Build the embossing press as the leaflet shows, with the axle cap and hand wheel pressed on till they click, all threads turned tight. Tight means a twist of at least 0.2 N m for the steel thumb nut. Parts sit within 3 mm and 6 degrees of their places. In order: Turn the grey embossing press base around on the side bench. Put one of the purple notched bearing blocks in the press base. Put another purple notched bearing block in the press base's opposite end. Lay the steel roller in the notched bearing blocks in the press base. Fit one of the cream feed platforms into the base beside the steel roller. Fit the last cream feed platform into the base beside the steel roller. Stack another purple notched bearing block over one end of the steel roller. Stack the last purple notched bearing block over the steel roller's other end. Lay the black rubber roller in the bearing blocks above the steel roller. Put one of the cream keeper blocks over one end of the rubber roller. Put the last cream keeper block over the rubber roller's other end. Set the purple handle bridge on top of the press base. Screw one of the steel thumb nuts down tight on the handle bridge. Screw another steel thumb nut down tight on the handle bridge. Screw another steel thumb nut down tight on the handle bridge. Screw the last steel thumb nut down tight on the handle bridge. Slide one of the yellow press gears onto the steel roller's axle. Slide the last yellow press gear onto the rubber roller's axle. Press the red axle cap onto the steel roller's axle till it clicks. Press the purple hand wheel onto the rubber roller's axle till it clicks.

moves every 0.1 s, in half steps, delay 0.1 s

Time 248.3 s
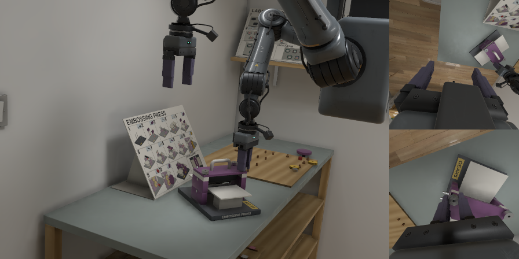C514 R549625623500600500443500418023e567501671 L488548558500600500548500588094e529464496

R500500500500598500500
R500500500499614502500
R498500499499614502500
R499500497500616500500
R499500497499616502500
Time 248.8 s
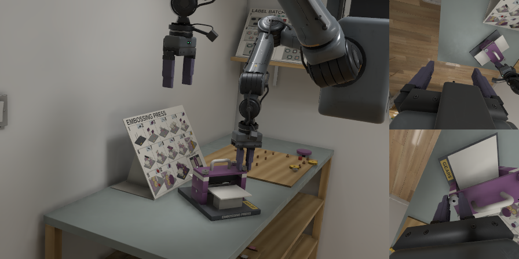C514 R549625623500600500401500484023e569508676 L488548558500600500548500588094e529464496

R499500497499614502500e506526520
R498500499499614502500
R498500499499616502500
R498500499499616502500
R498500499500616500500e506526511 Le502500501
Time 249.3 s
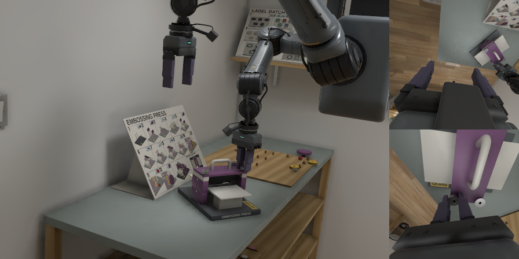C514 R549625623500600500432499574023e570517681 L488548558500600500548500588094e529463496

R498500499499616502500
R498500499499614502500
R498500499500614500500
R498500499500616500500e507522510
R498500499499616502500e503510503
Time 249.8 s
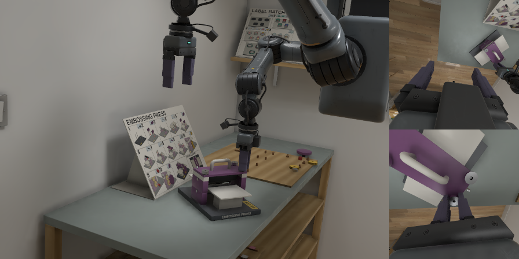C514 R549625623500600500545500589022e572525684 L488548558500600500548500588094e529463496

R498500499499614502500e500500500
R498500499499614502500e503504503
R498500499499616502500e500498500
R498500499499616502500e500498500
R498500499499614502500e500502500
